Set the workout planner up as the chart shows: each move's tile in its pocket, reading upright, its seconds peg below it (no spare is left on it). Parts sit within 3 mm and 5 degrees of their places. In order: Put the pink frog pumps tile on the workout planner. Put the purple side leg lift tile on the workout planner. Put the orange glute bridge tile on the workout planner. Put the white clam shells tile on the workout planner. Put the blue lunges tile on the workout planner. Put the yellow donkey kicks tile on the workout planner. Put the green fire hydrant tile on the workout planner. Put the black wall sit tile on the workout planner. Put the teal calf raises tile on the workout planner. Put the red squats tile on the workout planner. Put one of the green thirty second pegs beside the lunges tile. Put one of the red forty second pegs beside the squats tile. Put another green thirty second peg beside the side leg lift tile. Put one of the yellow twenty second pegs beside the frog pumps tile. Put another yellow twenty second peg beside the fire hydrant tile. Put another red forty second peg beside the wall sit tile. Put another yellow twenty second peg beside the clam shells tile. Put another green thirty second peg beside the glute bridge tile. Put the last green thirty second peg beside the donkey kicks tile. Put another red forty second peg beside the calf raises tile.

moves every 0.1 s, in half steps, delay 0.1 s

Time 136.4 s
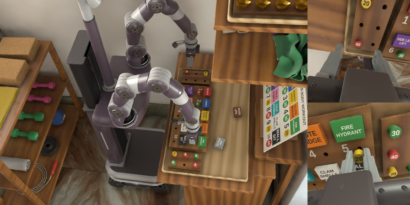C554 R510902473500600500482500402020e477783480 L517884592500600500482500402060e476770587

hold
R499500498
R499504496
R499508496
R499510498
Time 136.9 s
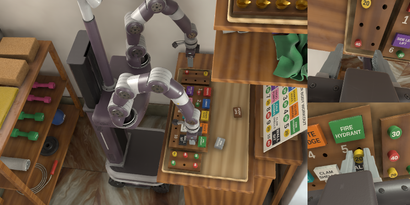C554 R510903472500600500482500402020e478784480 L517884592500600500482500402060e476770587

R498512501
R498516501
R497516500
R499510498
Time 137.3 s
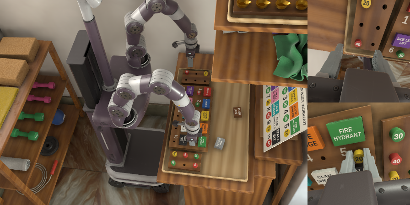C554 R510906472500600500482500402020e480787479 L517884592500600500482500402060e476770587

R499504498
hold
hold
R498498501500500500516
hold
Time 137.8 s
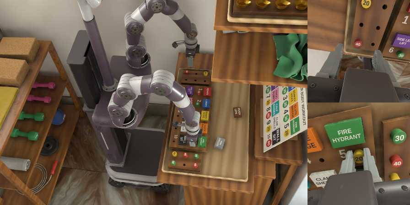C554 R510907472500600500482500402020e480787479 L517884592500600500482500402060e476770587

hold
hold
R497498500
R497492500
R499484498
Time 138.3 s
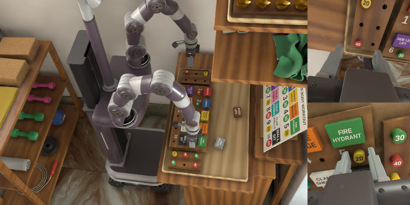C554 R510906472500600500482500402036e480787479 L517884592500600500482500402060e476770587

R499474493
R500472484
R498482462
R500492436
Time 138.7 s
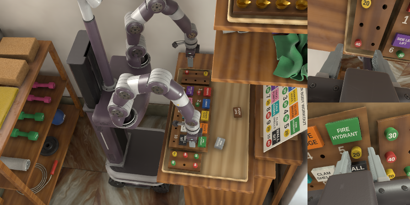C554 R510902469500600500482500402036e477784477 L517884592500600500482500402060e476770587

R501498416
R500500409
R499500408
R500504412
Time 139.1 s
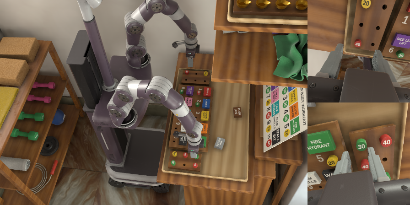C554 R511902451500600501482501402036e476786467 L517884592500600500482500402060e476770587

R500516436
R500528460
R500526482
R498520494
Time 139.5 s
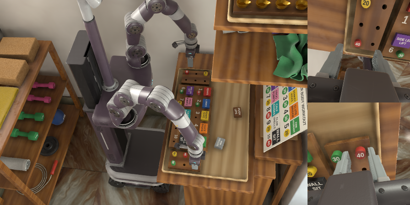C554 R511906441500600501482501402036e478791461 L517883592500600500482500402060e476770587

hold
hold
R498498501
R498498501500498500500
hold
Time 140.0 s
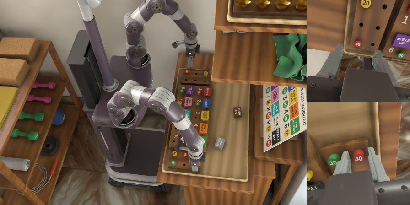C554 R511908441500600500482500402036e478792460 L517883592500600500482500402060e476770587

hold
R498498501500500500464
hold
hold
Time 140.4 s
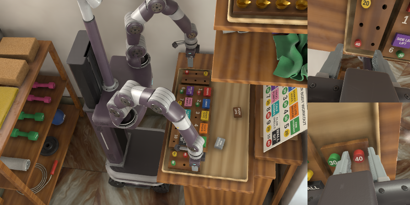C554 R511908441500600500482500402021e478792460 L517883592500600500482500402060e476770587

hold
hold
R497488500
R498474501
R497456503
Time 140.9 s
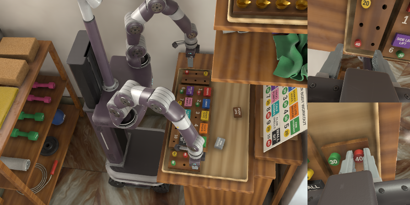C554 R511905441500600500482500402020e477790461 L517883592500600500482500402060e476770587

R494444508
R480454528
R467476547
R456492565
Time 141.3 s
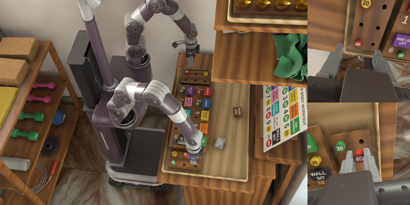C554 R507897446500600500482500402020e472783466 L517883592500600500482500402060e476770587

R448496574
R444498578
R442498580
R445500580
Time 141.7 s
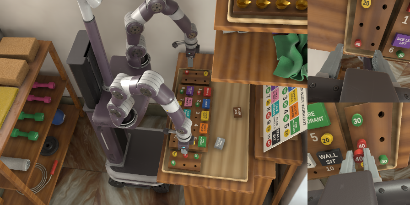C554 R496897462500600500483500402020e467778474 L517883592500600500482500402060e476770587

R447502576
R453512565
R464522550
R478524530
